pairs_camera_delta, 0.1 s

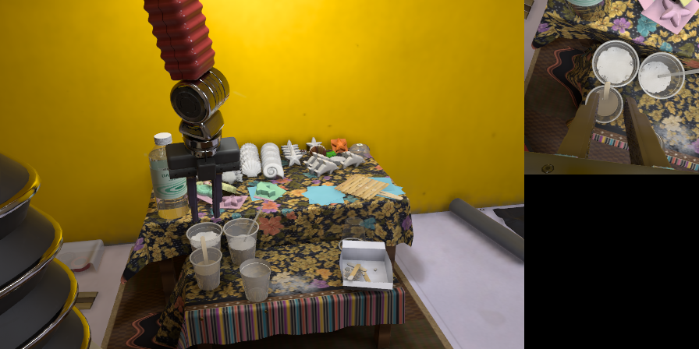R -115 76 913, -5 76 64, 96 -13 23, 32. Camera 803, -4 -90 -43

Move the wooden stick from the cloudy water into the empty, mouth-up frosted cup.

position x=-5 y=+10 z=+12 rotation rx=+0.2 ry=-0.2 rz=-0.2
